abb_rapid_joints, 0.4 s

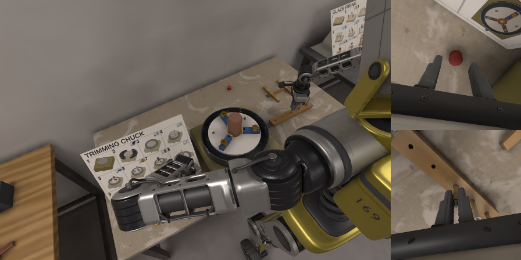R joints 75 49 -114 89 -101 55 -12, 427 -283 67, 0 0 -100, 85 -53 0, 9. L joints 67 71 -117 107 -118 47 64, 298 356 45, 0 0 -100, 27 -96 0, 46. Torso joints 474. Base. Camera -45 385 895, 57 -16 -80, -42 -90 -12
T_ROB_R: MoveAbsJ [74.7,48.9,-113.8,88.6,-101.2,55.1,-12.5], vmax, fine, tool0;
T_ROB_R: g_MoveTo 8.5;
T_ROB_L: MoveAbsJ [66.8,71.5,-116.9,107.4,-118.0,47.3,64.4], vmax, fine, tool0;
T_ROB_L: g_MoveTo 45.7;
Set_torso [474.0];
Set_base [0.0,0.0,0.0];

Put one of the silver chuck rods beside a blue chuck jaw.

T_ROB_R: MoveAbsJ [81.1,52.2,-111.5,96.9,-99.9,62.8,-8.2], vmax, fine, tool0;
T_ROB_R: g_MoveTo 0.4;
T_ROB_L: MoveAbsJ [66.8,71.5,-116.9,107.3,-117.9,47.2,64.3], vmax, fine, tool0;
Set_base [0.2,0.0,0.0];
